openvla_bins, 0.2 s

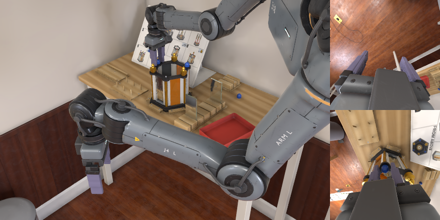R -32 -215 1574, 3 81 58, 70 -43 57, 33. L -164 164 929, 3 81 58, 5 -58 81, 94. Base. Camera 917, -3 -81 -58

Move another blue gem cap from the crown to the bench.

128 128 128 128 128 128 0 128 128 128 128 128 128 255 128 128 128
